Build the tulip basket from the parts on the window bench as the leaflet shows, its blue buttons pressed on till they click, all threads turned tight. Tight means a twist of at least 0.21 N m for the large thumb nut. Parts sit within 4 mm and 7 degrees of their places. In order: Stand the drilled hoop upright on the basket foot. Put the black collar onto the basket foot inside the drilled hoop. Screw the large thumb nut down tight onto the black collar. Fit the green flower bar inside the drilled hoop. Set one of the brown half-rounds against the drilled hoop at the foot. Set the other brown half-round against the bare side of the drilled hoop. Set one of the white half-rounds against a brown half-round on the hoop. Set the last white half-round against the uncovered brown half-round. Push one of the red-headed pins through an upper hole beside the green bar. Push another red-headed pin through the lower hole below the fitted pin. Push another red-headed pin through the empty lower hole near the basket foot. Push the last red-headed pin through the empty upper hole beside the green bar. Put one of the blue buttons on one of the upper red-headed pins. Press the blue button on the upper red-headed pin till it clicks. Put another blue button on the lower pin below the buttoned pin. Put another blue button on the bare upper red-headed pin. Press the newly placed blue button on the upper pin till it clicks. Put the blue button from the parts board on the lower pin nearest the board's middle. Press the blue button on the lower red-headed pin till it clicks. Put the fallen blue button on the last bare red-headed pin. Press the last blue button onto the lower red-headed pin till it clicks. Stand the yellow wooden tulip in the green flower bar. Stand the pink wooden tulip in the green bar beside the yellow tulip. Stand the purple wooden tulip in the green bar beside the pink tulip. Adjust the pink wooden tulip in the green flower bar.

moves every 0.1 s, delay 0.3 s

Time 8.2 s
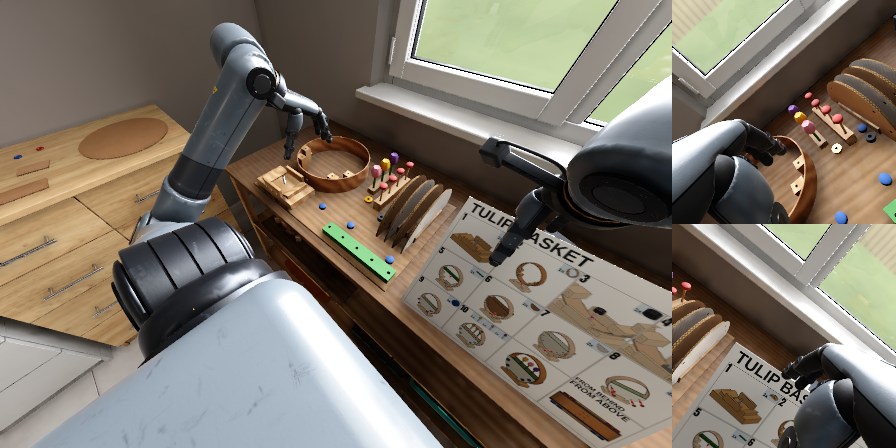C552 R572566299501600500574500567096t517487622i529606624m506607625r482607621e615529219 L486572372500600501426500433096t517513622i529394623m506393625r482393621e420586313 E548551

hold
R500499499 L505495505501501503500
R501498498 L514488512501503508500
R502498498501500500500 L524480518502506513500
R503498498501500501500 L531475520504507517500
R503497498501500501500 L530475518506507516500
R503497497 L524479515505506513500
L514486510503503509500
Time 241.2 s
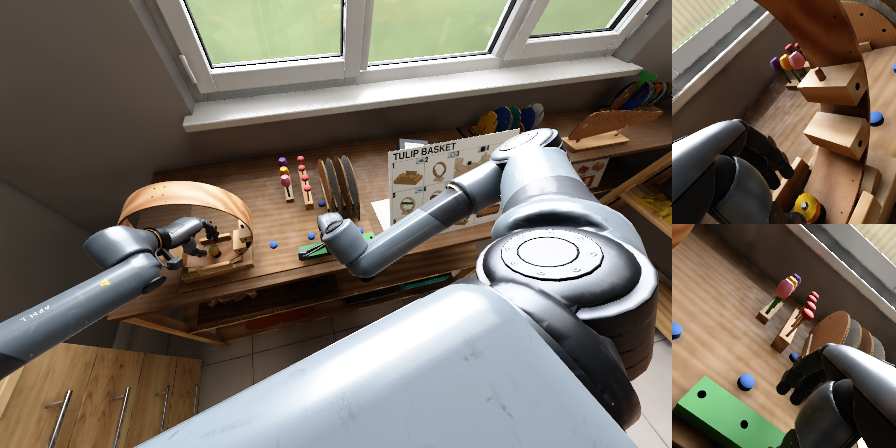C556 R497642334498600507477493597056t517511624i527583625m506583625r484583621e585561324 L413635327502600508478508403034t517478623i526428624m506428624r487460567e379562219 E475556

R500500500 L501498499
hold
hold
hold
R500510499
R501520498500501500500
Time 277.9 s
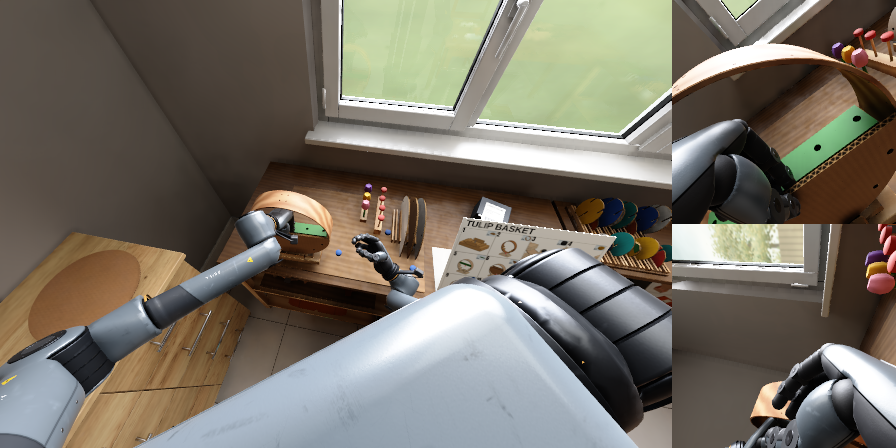C556 R521649332420442487484500599018t517530623i525564625m506564624r487540567e582613261 L465653348501600503485503401001t517463624i524446625m506445624r486457556e406591251 E475556

hold
hold
L500500500500500501500
hold
hold
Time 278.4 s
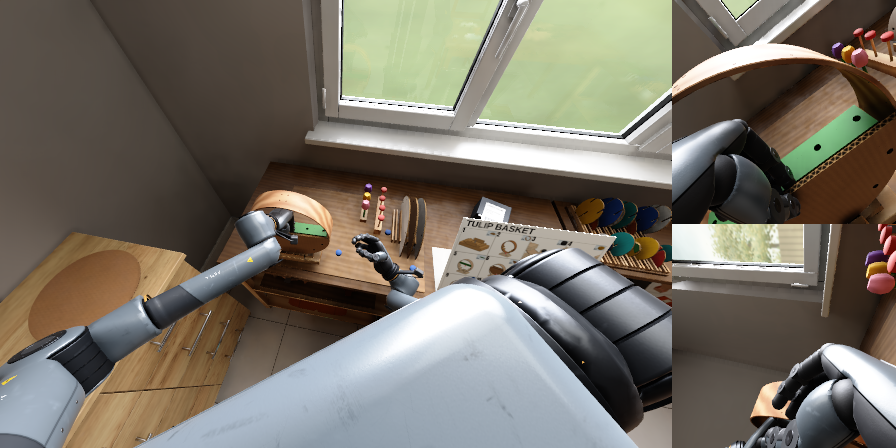C556 R521649332420442487484500599018t517530623i525564625m506564624r487540567e582613261 L465653348501600503485503401001t517463624i524446625m506445624r486457556e406591251 E475556

Lt502483494
hold
hold
hold
hold
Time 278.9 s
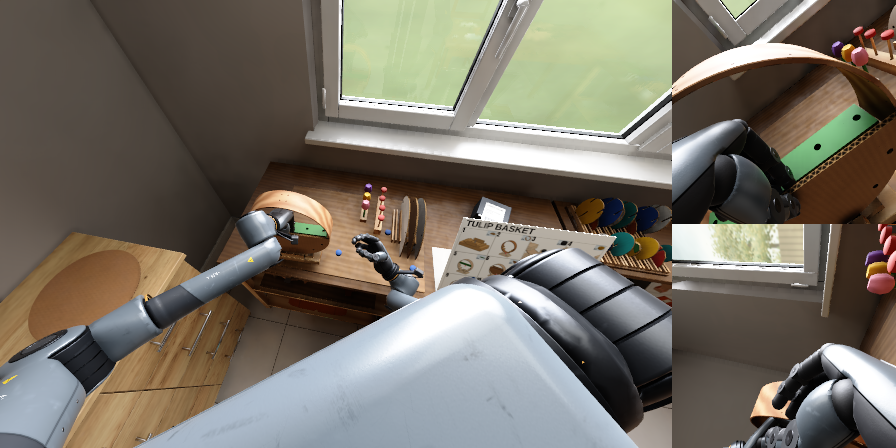C556 R521649332420442487484500599018t517530623i525564625m506564624r487540567e582613261 L465653348501600503485503401001t517463624i524446625m506445624r486457556e406591251 E475556

hold
L501499500
hold
hold
hold
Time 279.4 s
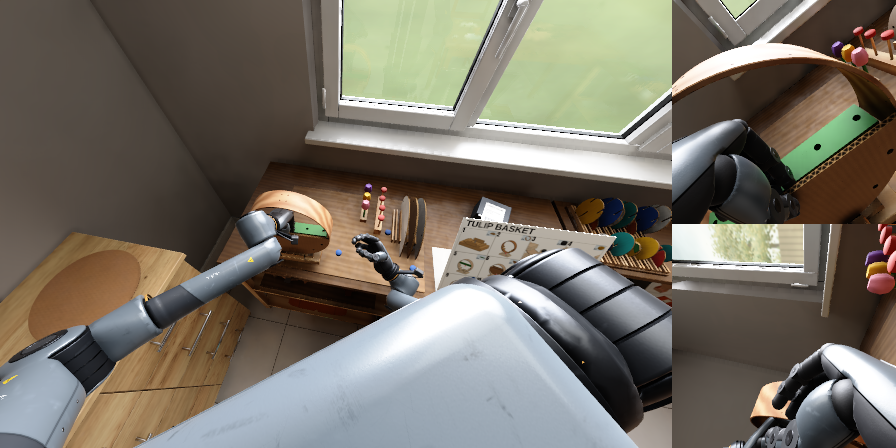C556 R521649332420442487484500599018t517530623i525564625m506564624r487540567e582613261 L465653348501600503485503401001t516463624i524446625m506445624r486457556e406591251 E475556

L499500500
hold
hold
hold
hold
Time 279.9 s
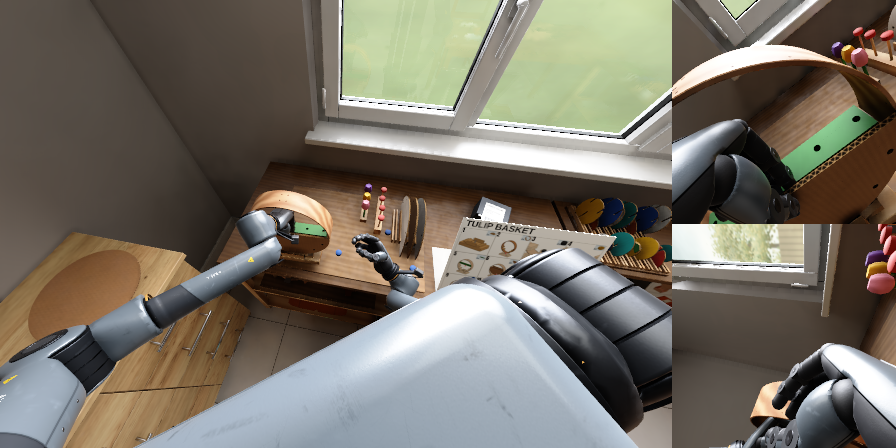C556 R521649332420442487484500599018t517530623i525564625m506564624r487540567e582613261 L465653348501600503485503401001t516463624i524446625m506445624r486457556e406591251 E475556

hold
hold
Lt501491497i500505498m500503498
Lt500501500i500501500m500501500
Li500499500m500499500
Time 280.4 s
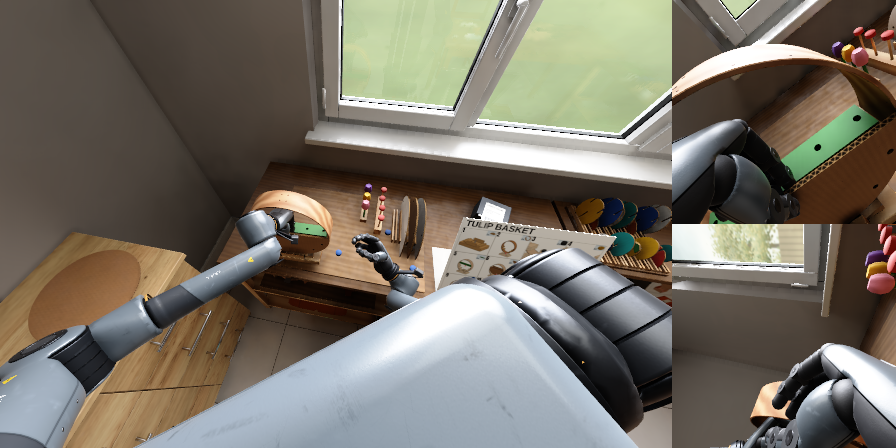C556 R521649332420442487484500599018t517530623i525564625m506564624r487540567e582613261 L465653348501600503485503401001t516463624i524446625m506445624r486457556e406591251 E475556

Lt500501500i500498500m500498500
Lt500501500i500498500m500497500
Lt500502500i500497500m500497500
Lt500506500i501492500m500494500r500501504
Lt501504500i501493499r500503506
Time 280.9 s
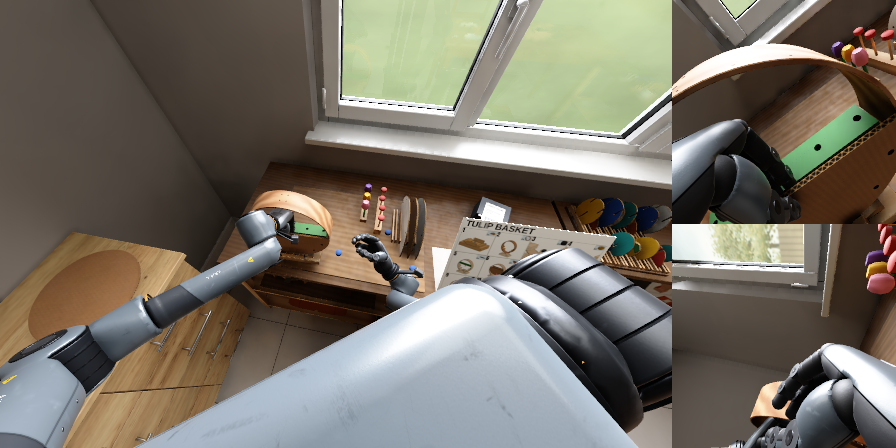C556 R521649332420442487484500599018t517530623i525564625m506564624r487540567e582613261 L465653348501600503485503401005t516465624i524444626m506443625r486457556e406591251 E475556

Lr500503507
Lr500501505
Lr500500504
hold
Lr500500502
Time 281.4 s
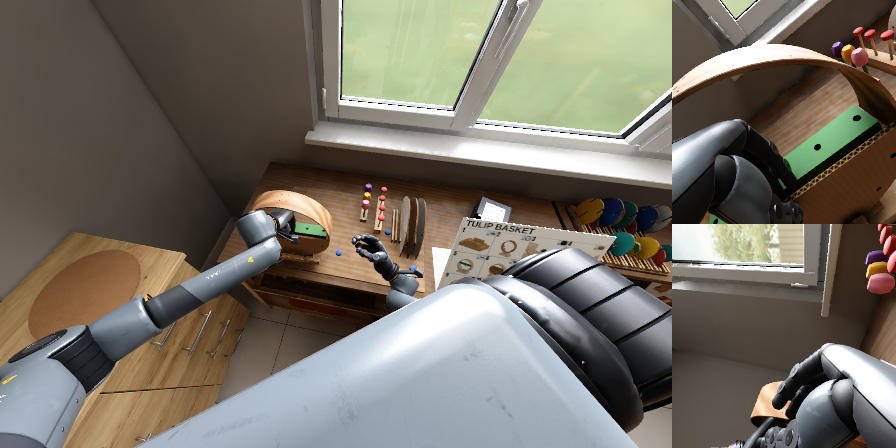C556 R521649332420442487484500599018t517530623i525564625m506564624r487540567e582613261 L465653348501600503485503401016t517470624i525437624m506437625r487460563e406591251 E475556

hold
hold
hold
R503499501496502496500t500501500 L500499499
R505498502492504492500t500505499i500498500m500498500r500500499 L500498499
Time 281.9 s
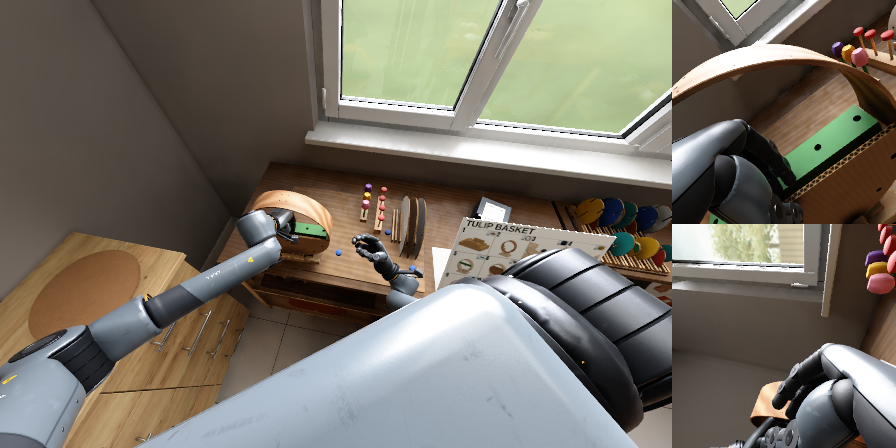C556 R521649332420442487484500599018t517530623i525564625m506564624r487540567e582613261 L465653348501600503485503401017t517470624i525436624m506437625r487460566e406591251 E475556

R508498501488506489500t500502500m500499500r500500501 L500496499i500501500
R510498502485508487500t500502500r500500501 L501496499
R512498504483509484500t501507498i500496499m500497499r500500498 L500496500
R512498506481509483500t501500500i500499500m500500501r500500499 L500497500
R513498507481509483500t500504499i500497499m500498499r500500499 L500497500
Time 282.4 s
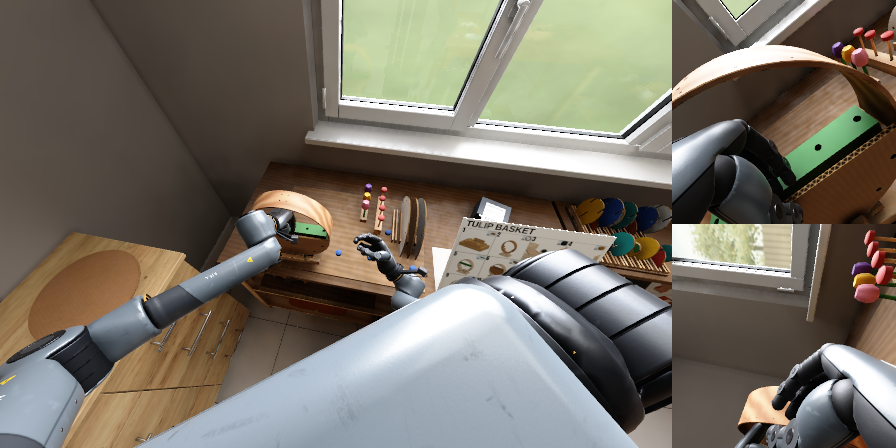C556 R523648333412452500492515599014t517533623i525563625m506563624r487540567e592607250 L465652348501600503485503401017t517470624i525437625m506437625r487460567e405591251 E475556

R516497509481509483500t499496502i500501501m500499501r500500501 L500497499
R519497512480508483500t500501500i500499500m500498500 L499496499
R521497514480508483500t500497501i500501501m500500501 L499496498
R525497518480508482500 L500497498
R529497521480508482500 L500498497
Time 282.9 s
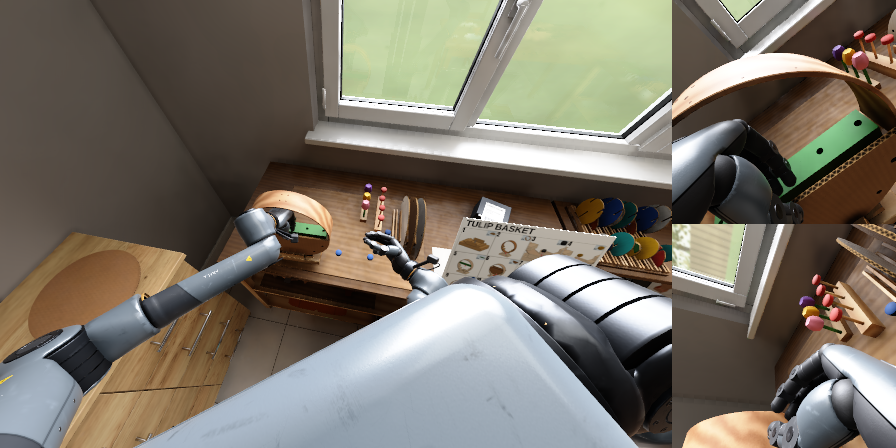C556 R531648338405487527518547587010t517535623i525561624m506561624r487540566e601596235 L465650348501600503485503401016t517470624i525437624m506437625r487460567e405590251 E475556

R532497525481508483500e521484520 L500498497
R535497528481509483500e525481532 L500499496
R536496529481509482500 L500499495
R534497528482509481500 L499499495
R530497527483510480500 L498499496
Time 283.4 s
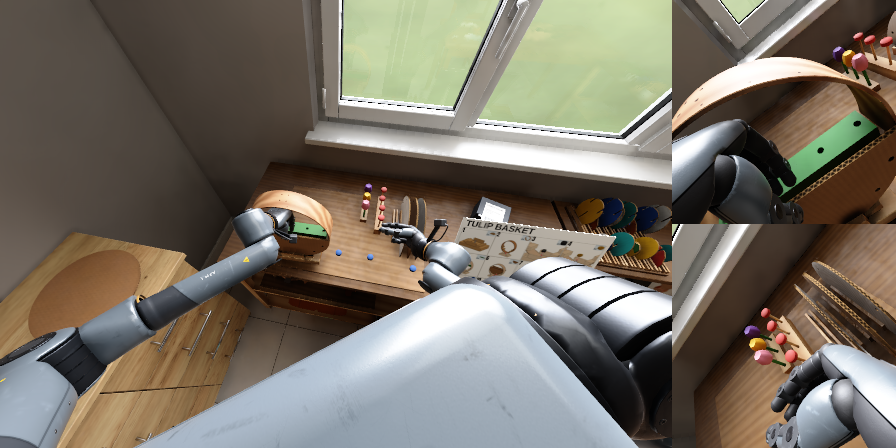C556 R546648350412530538548563561011t517533624i525561625m506561625r487540566e611586242 L465648346501600503485503401016t517470624i525437624m506437625r487460567e404590250 E475556

R526497525483510480500e507488548 L498499495
R523497523483510481500e502489551 L499499495
R521499522483511481500e496493551 L500499496
R519500520483511480500 L500500496
R517500519483510480500 L499500496
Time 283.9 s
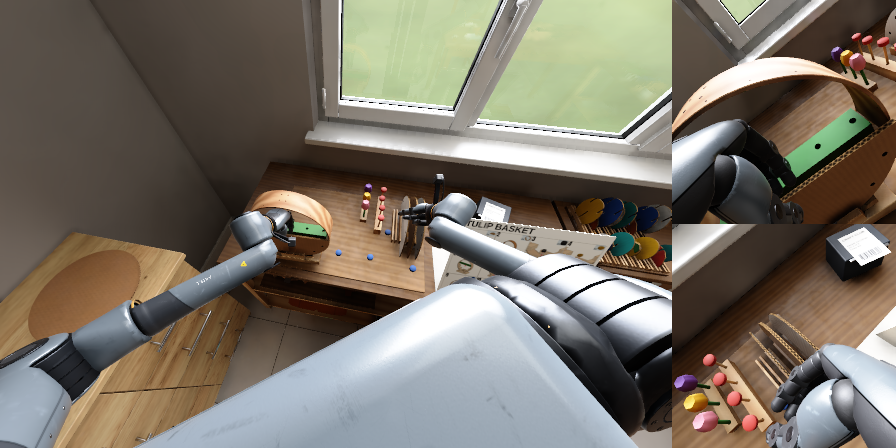C556 R564647365437569536578555529012t517533624i525561625m506561625r487540566e617578267 L464648343500600503485503401016t517470624i525437624m506437625r487460567e402590248 E475556

R515501518483510480500 L499499496
R513502517483510481500 L499499496
R511504515484510482500 L499500497
R509506513486509484500 L499499497
R506509510489507487500 L500499497
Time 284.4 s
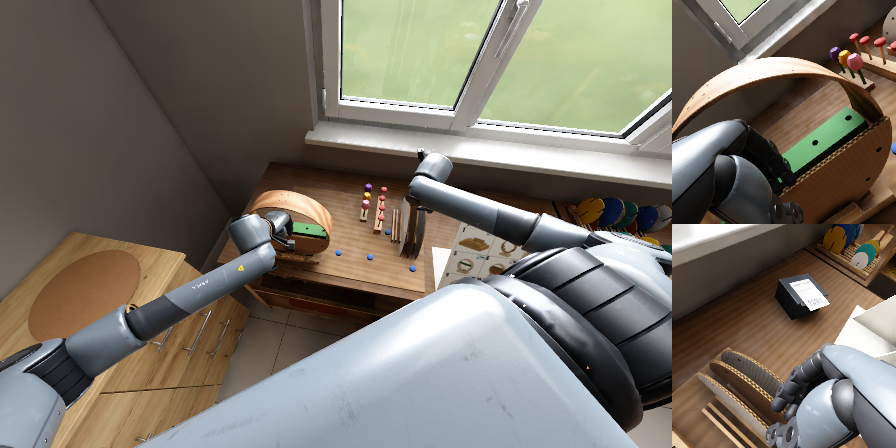C556 R575648375474595519596527497012t517533624i525561625m506561625r487540566e608580293 L464647341501600503485503401016t517470624i525437624m506437625r487460567e401590246 E475556

R504510506492505490500 L500499497
R502507502
hold
R500500499500500499500 L500500499
L500500499
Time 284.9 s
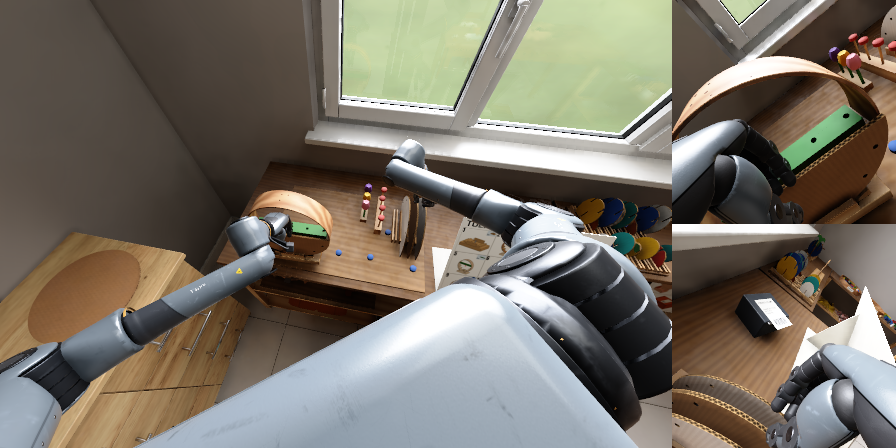C556 R581652380499600500598501481012t517533624i525561625m506561625r487540566e594584305 L464647340501600503485503401016t517470624i525437624m506437625r487460567e401590245 E475556

R500500500500500500500
hold
hold
hold
hold
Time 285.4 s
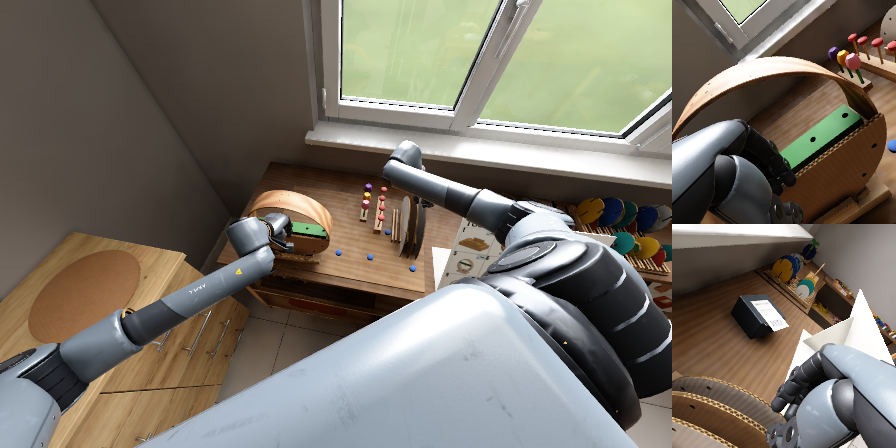C556 R581652380500600500598500481012t517533624i525561625m506561625r487540566e594584306 L464647340501600503485503401016t517470624i525437624m506437625r487460567e400590245 E475556

hold
R501510501
R503519501
R502520500
R502516500
R500514500
R500512500
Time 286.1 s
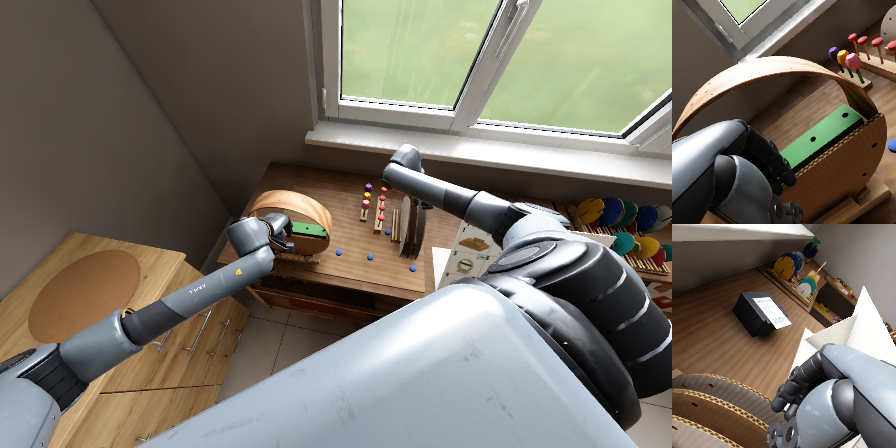C556 R582657380500600500598500481012t517533624i525561625m506561625r487540566e592586306 L464647340501600503485503401016t517470624i525437624m506437625r487460567e401590245 E475556

R500507500
hold
Rm500502501
hold
Rt500503500i500496500m500499501 Lt500502500i500498500m500498500
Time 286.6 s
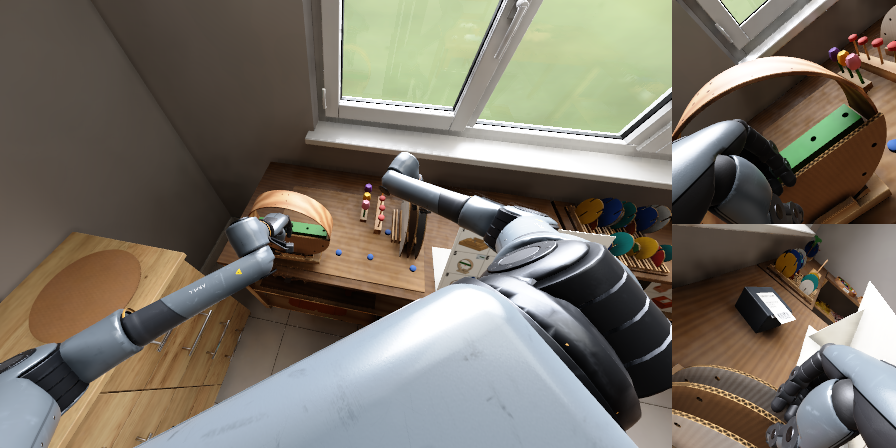C556 R582662381501600500598499481011t517533624i525561625m506560624r487540566e591588307 L464647340501600503485503401016t517470624i525437624m506437625r487460567e401590246 E475556

Rt500505500i499494500m500497501
Rt500505500i499493500m500497501
Ri499493499
Rt500506498i500497498m500500499
Rt501512495i500496497m500498498r500500497
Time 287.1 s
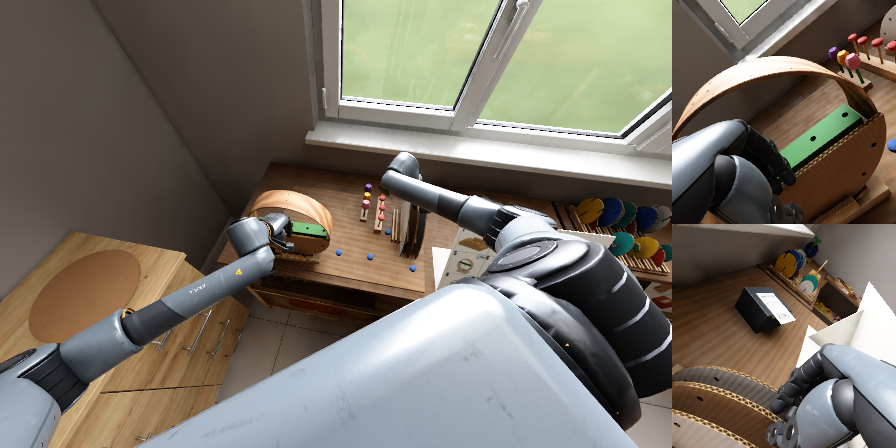C556 R582662381501600500598499481004t517536624i524557625m506556624r487540566e591588307 L464647340501600503485503401020t517471624i525436624m506435625r487460567e401590246 E475556

R500504500t502517494i500494497m500496498
R500493500t502515494r500500497e506494500 L499500501499500498500
R501479501t502514495i499492497r500500497 L498500501498499496500
R501467502501500500500r500500497 L496499499498499495500
R500461500m500494497r500500497 L495499498498499494500
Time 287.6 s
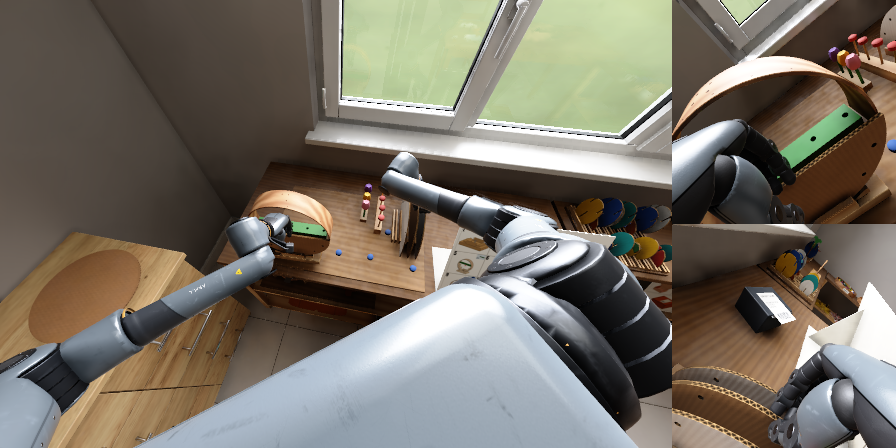C556 R582662381501600500598499481001t517538623i524556624m506556623r487540564e591587307 L464647340501600503485503401020t517472624i525435624m506435625r487460567e400590245 E475556

R500452497499501500500 L494499498497499493500
R500445494497501502500r500501497e516480499 L494499498497499492500
R500444488496502505500e521470499 L492498498496498491500
R498445480494503508500e525453499 L492497498496498490500
R494450469491505511500r500501499e525444497 L490495497496498490500
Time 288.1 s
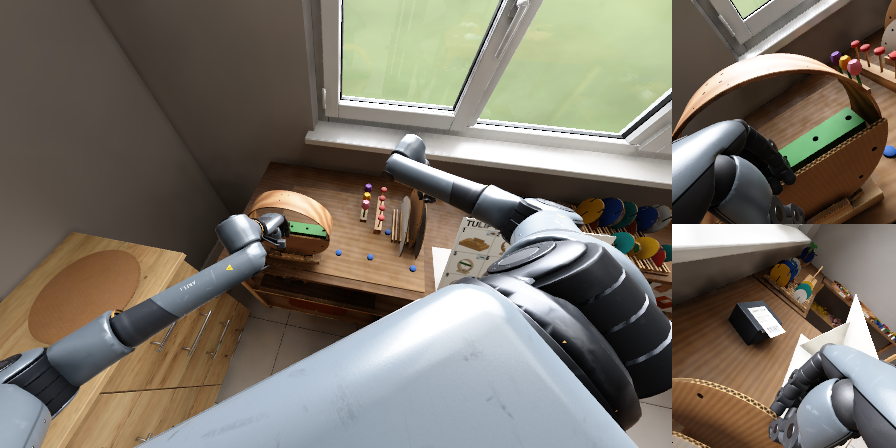C556 R582641380500600500598500480001t517538623i524556624m506556623r487540560e599579306 L461647339512599498487500401020t517472624i525435624m506435625r487460567e398588243 E475556

R489457460488507515500e524440490 L489496495495497489500
R482468456486508518500e517438490 L488495495495497489500
R477479454484509520500e509437489 L488494496495498489500e495495496
R473489456484510521500e504449489 L487493496495498490500e490486495
R470497459484511522500e502467490 L486493494495497490500
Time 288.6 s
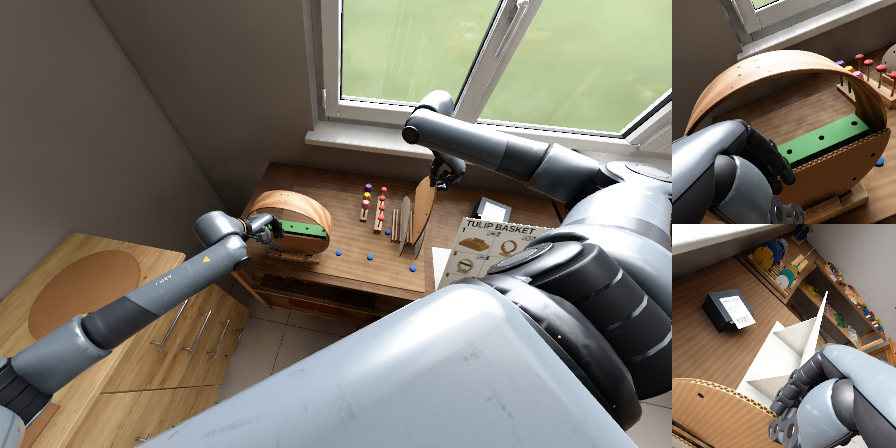C556 R577615364480597487594515471001t517538623i524556624m506556623r487542557e611549302 L457645337531595491491494401020t517472624i525435624m506435625r487460567e393584239 E475556

R467504462484511522500 L485491493495497489500
R465508464484510522500 L485490493496498488500
R463511466485510522500 L484488492497498489500
R461514468485511522500 L483487490497498489500
R458517470485512522500 L482484489499499489500
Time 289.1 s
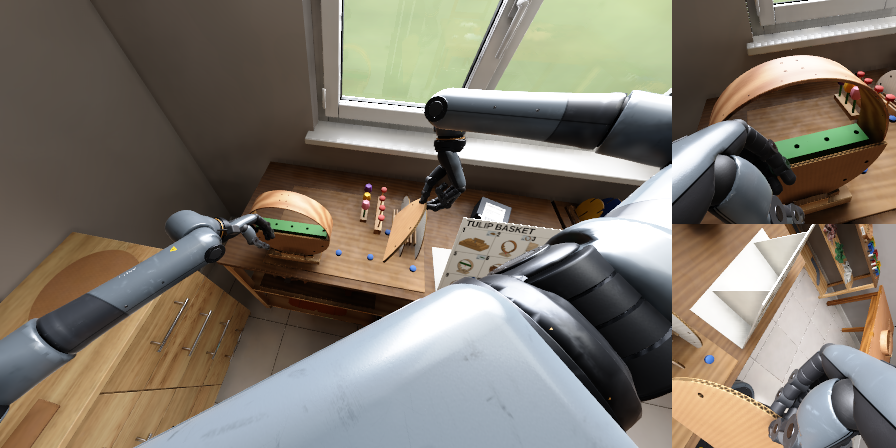C556 R560612341442575469576537447001t517538623i524556624m506556623r487542557e613534297 L451640333550585484493486401020t517472624i525435624m506435625r487460567e387578235 E475556

R457520472486512522500 L483483489500499490500
R455522474486511522500e504546496 L486482488502500490500
R453523476486511522500e501557493 L488481487504501491500
R451524477486512521500e496558492 L489480486505501492500
R450525479486512521500 L492480485505502491500
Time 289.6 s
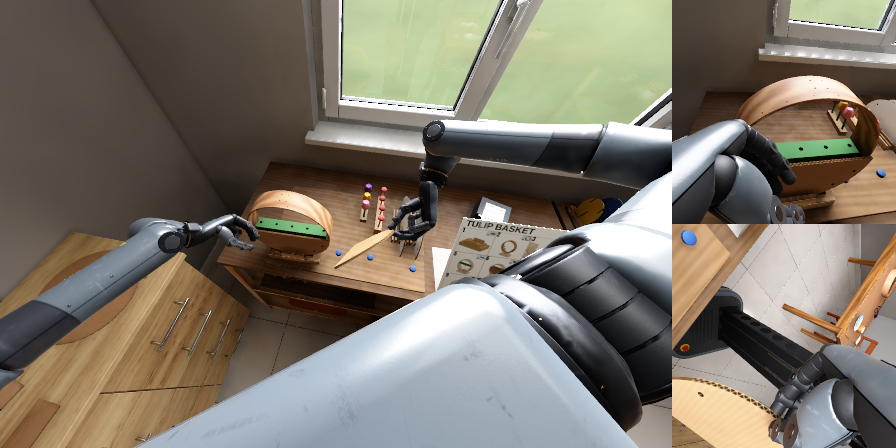C556 R537619324413537469546544423001t517538623i524556624m506556623r487542557e615549296 L442632328567573484492486401020t517472624i525435624m506435625r487460567e383573226 E475556

R449526481486512521500 L495482484504503491500
R448526482486512520500 L497484485504503491500
R451525483486512520500 L500486487503502491500
R454523484486511520500 L503490488501503491500
R459519485486510519500 L504493490500503493500
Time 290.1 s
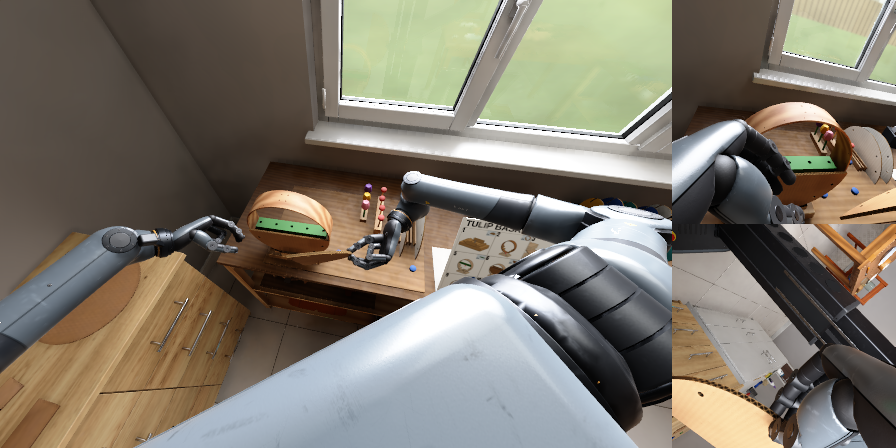C556 R509631313401493485512532406001t517538623i524556624m506556623r487542557e607581291 L438621320577562488487496401020t517472624i525435624m506435625r487460567e382571214 E475556

R464514487487510517500e465541476 L505495492500502494500
R470510489489508514500e466535474 L506497493499501494500
R477507493492506511500e469526477 L506499494499501495500
R487504497496503506500e481514487 L504500497
R496501499499501502500e494505496
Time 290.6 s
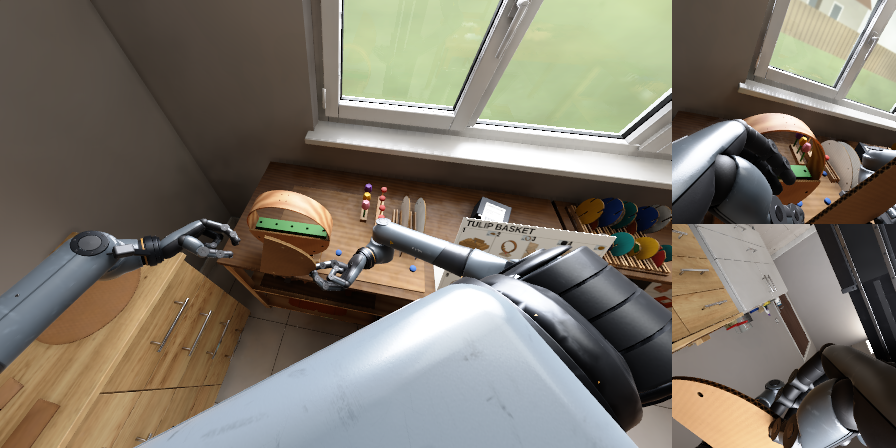C556 R487640306410458510486507401001t517538623i524556624m506556623r487542557e589606279 L440616314585551486483500401020t517472624i525435624m506435625r487460567e383574210 E475556

hold
R501500500
hold
hold
hold
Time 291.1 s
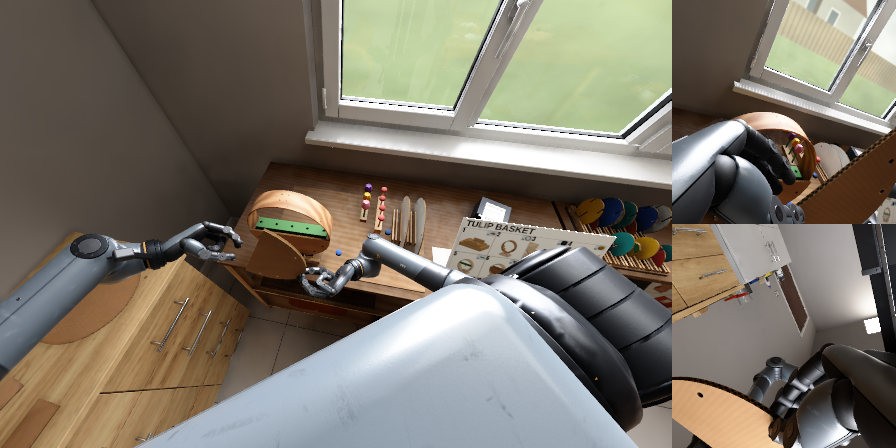C556 R482641305414451516482500402001t517538623i524556624m506556623r487542557e584610276 L442616313586549485482500402020t517472624i525435624m506435625r487460567e383574210 E475556

hold
L509506503498503499500
L518512505496506498500
L519512505496505498500
L516510503498503499500e503505511
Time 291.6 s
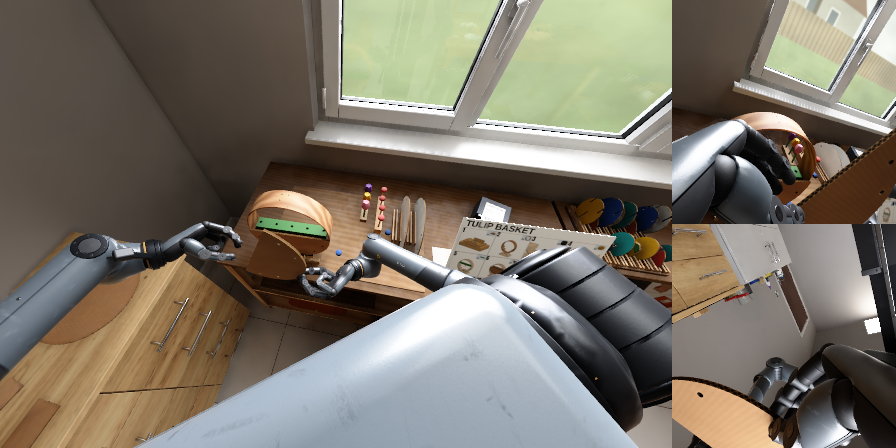C556 R482641305414451516482500402001t517538623i524556624m506556623r487542557e584610276 L442616313586548484482500402020t517472624i525435624m506435625r487460567e384575212 E475556

L515508499499501499500
L512506496
L507504497500500500500
L502501499
hold
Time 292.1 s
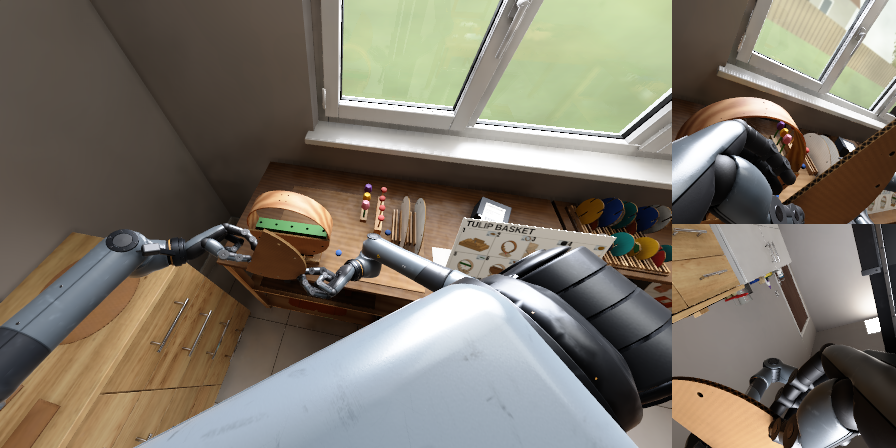C556 R482641305414451516482500402001t517538623i524556624m506556623r487542557e584610276 L451622314586545476475496403020t517472624i525435624m506435625r487460567e385580216 E475556

hold
hold
Lt500495500i500502500m500503500
Lt500493500i500504500m500505500
Lt500493500i500504500m500505500
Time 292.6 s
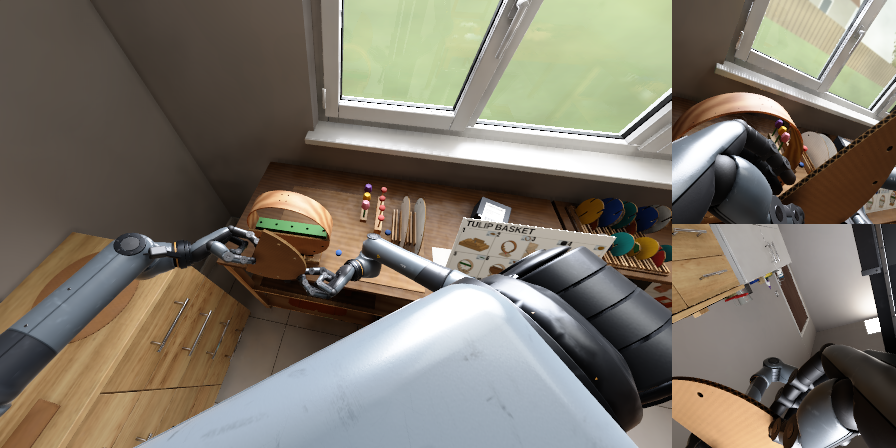C556 R482641305414451516482500402001t517538623i524556624m506556623r487542557e584610276 L452622313586545476475496403020t517472624i525435624m506435625r487460567e385580217 E475556

Ri499493498m500493497r500501499 Lt500494500i500505500m500505500
Lt500494500i500505500m500505500
Lt500494500i500505500m500505500
Lt500498500i500505500m500506500
Lt500495498i500502499m500502499
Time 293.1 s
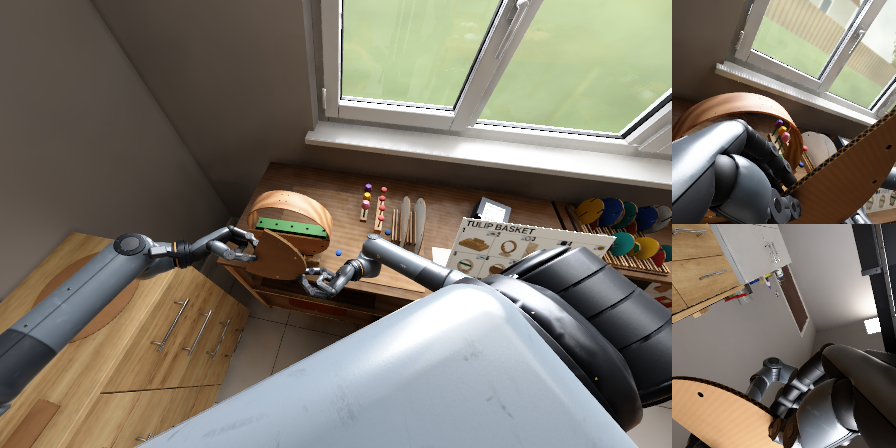C556 R482641305414451516482500402001t517538623i524556625m506555623r486543556e584610276 L452622313586545476475496403005t517463624i525441625m506442625r487460567e385580217 E475556

Lt501488495i500504498m500504497r500500498
Lt502481493i500505497m500506496r500500497
Li499507497m500507496r500500497
Lt502484494r500500497
Li499508497m500508496r500500497
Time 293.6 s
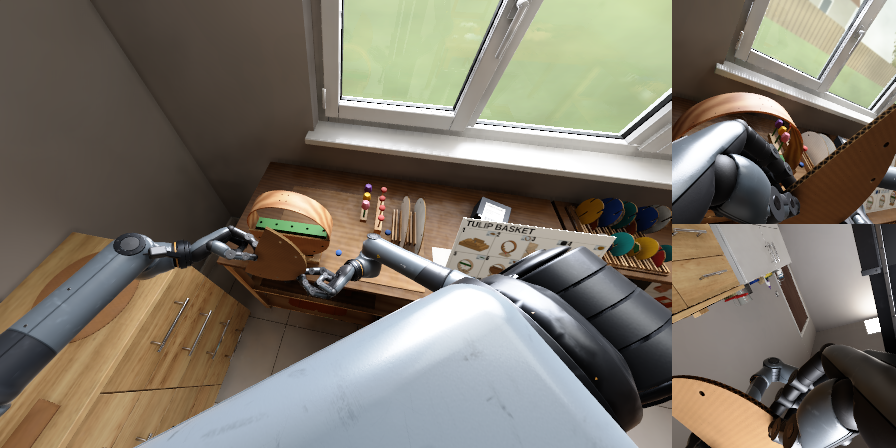C556 R482641305414451516482500402001t517538623i524556625m506555623r486543556e584610276 L452622313586545476475496403001t517461624i524443624m506443625r487460565e385580217 E475556

Lr500500497
hold
Rt502510497i500494498m500495498 Lr500500497
Rt501503499i500498499m500498499
Rt500499500i500501500m500501500
Ri500501500m500502500 Lr500499499
Rt500499500i500502500m500502500
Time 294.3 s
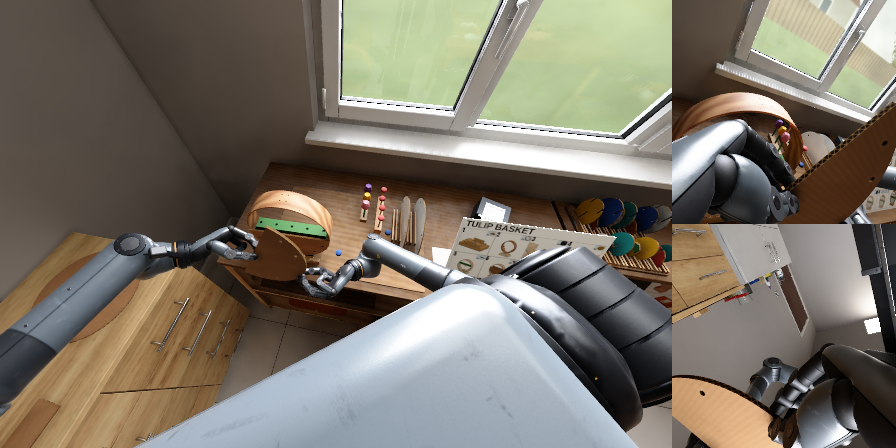C556 R482641305414451516482500402001t517538623i524556625m506555624r486543556e584610276 L452622313586545476475496403001t517460624i524443624m506443625r487460559e385580217 E475556

Rt500498500i500502500m500502500
Rt500494500i501507500m500506500r500499502 Lr500499499
Rr500499505
Rm500504501r500499505
Ri500501500m500502501r500499505
R502501500r500499505 L501499499
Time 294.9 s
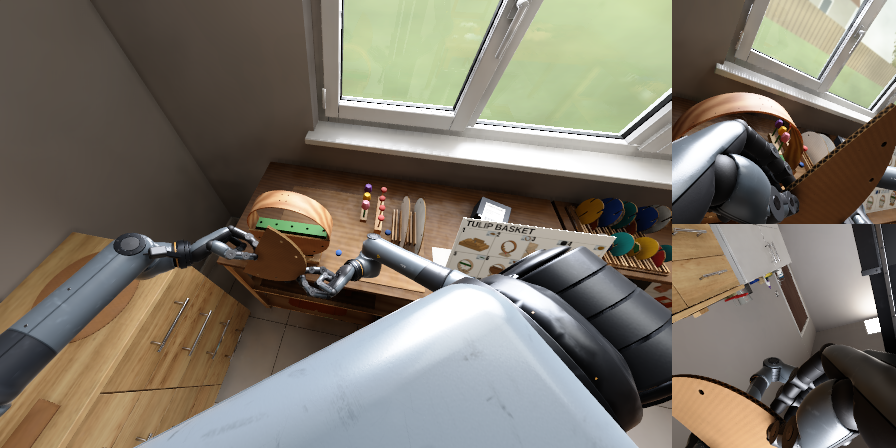C556 R482641305414451516482500402012t517533623i525562625m506561624r487542557e584610276 L452622313586545476475496403001t517460624i524443624m506444624r487458557e385580217 E475556

R511505498r500499504 L504496495
R519510496r500499503 L506493490499501499500
R518510488499504500500e508501481 L509489486
R512508480498507499500e509502466 L510486484499501498500
R504502477497509499500 L508487484499502498500
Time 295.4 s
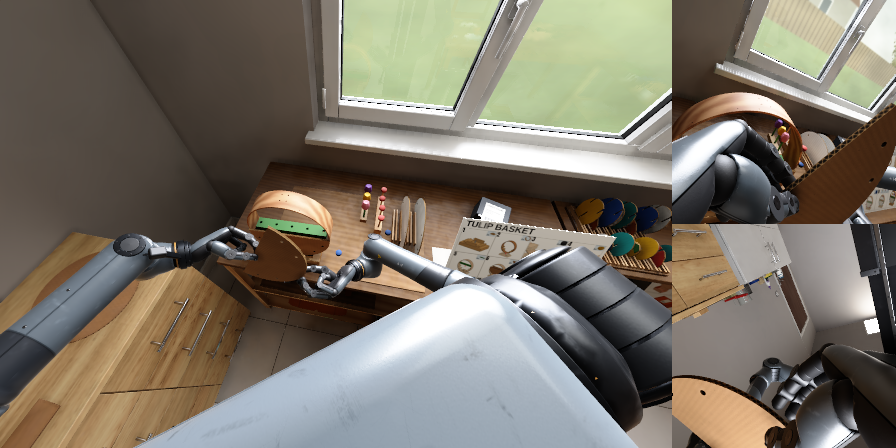C556 R485643304414451516482500402017t517530623i525564625m506564624r487541565e585609275 L453621312586545476475496403001t517460624i524443624m506444624r487458557e385579215 E475556

R497497480497509499500 L506490487
R496497489498506499500 L504495493
hold
R500500501
hold
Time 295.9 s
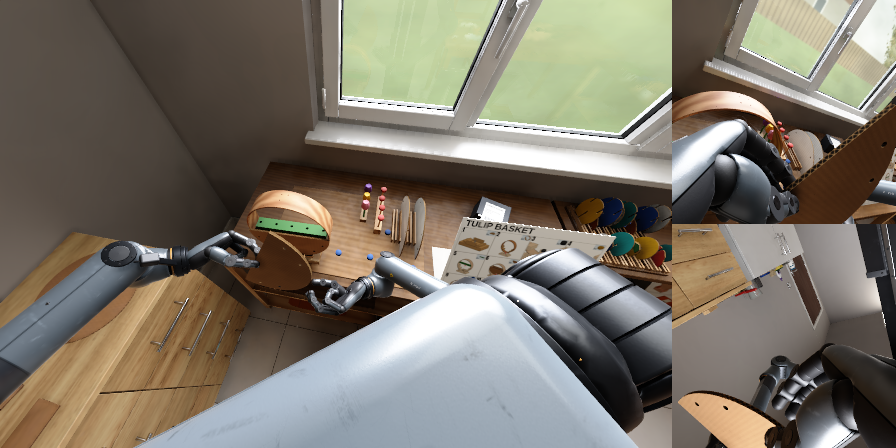C556 R489644296416454529469497405017t517530623i525564625m506564624r487540566e589609261 L457615305586543473473495404001t517460624i524443624m506444624r487458557e383575211 E475556

L500500500500500499500 B500500498
B500500489
B500500474
R501500500 B500500462
B500500463
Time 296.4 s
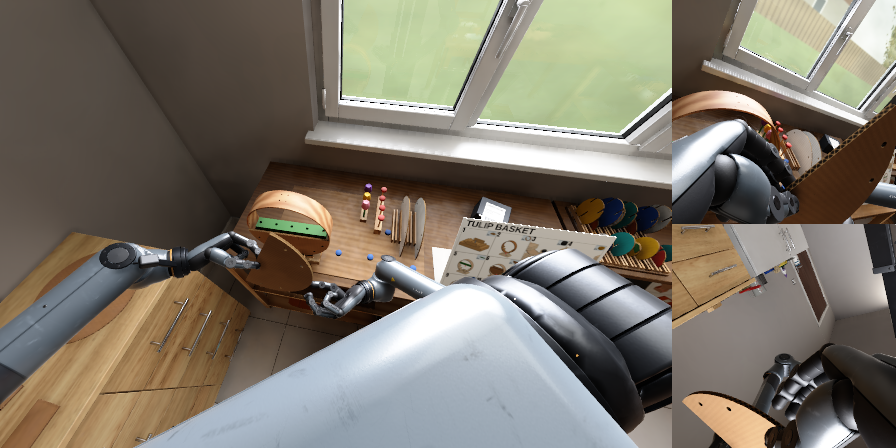C556 R488644295416454530468496405017t517530623i525564625m506564624r487540566e590609260 L458615304587542473473495404001t517460624i524443624m506444624r487458557e383575211 E475556

B500500479
R500500500 B500500493
B501500494
B502500484
B503500472
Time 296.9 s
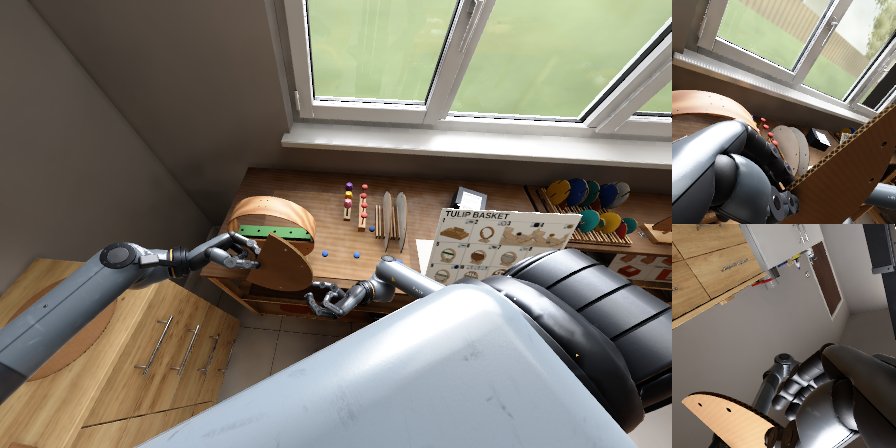C557 R488644295416454530468496405017t517530623i525564625m506564624r487540566e589609259 L457615304587542473472495404001t517460624i524443624m506444624r487458557e383575210 E475556

B503500463
B504500455
B505500448
B505500442
R500500500 L500500500 B506500436
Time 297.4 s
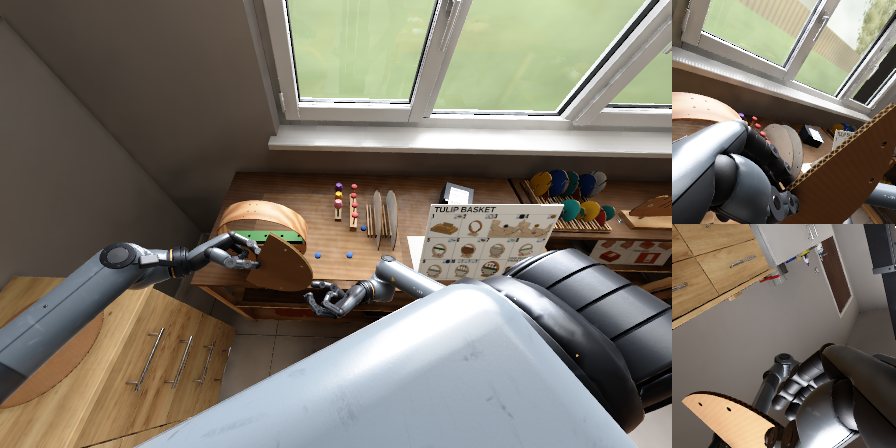C556 R489644295416454530468496405017t517530623i525564625m506564624r487540566e590609259 L458615304587542473473495404001t517460624i524443624m506444624r487458557e383575213 E475556

B507500431
B507499426
B507499422
L501499500 B507499419
B508499418
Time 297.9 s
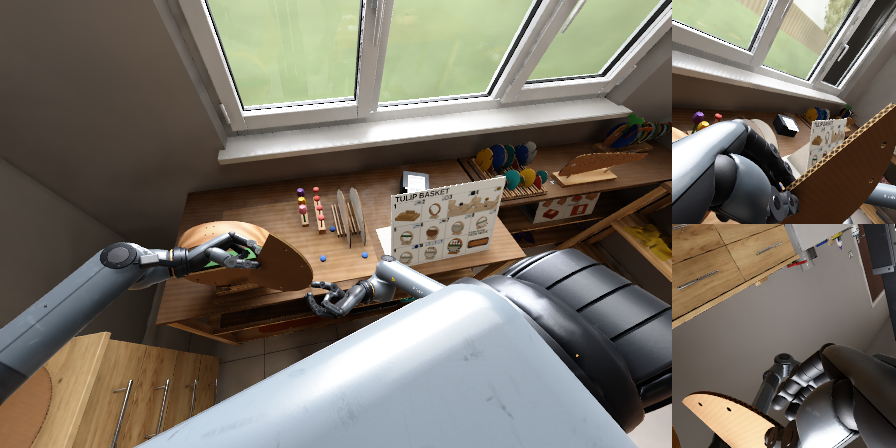C556 R489644295416454530468497405017t517530623i525564625m506564624r487540566e591609258 L458615304587542473473495404001t517460624i524443624m506444624r487458557e383575215 E475556

B508499418
B508499419
B507499420
B507499422
B507499425
